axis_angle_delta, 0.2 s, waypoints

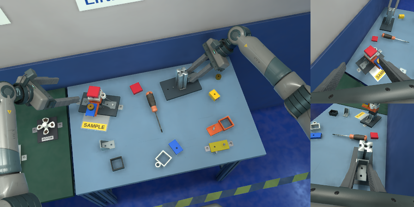R 747 -44 71, -7 68 -73, 99 11 0, 33. L 722 456 197, 37 -53 -77, -82 -57 0, 108. Base. Camera 154 213 1123, 43 -7 -90, -22 -98 -3

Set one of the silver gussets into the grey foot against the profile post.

right position: 0.0 0.0 -1.3; rotation: -0.74 -0.51 -0.44 0.2; gripper: 2.5
base: 0.0 0.0 0.0
